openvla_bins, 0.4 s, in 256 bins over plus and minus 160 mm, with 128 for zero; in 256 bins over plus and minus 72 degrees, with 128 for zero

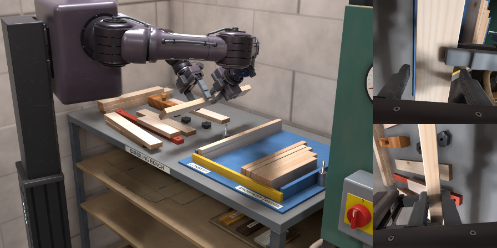R 94 -95 1683, -45 48 75, 47 84 -25, 19. L 56 -81 1679, 47 84 -25, 45 -48 -75, 72. Base. Camera 685, -1 -93 -36

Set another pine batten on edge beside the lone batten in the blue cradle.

135 130 124 125 129 126 29 113 107 135 130 123 128 168 128 128 128
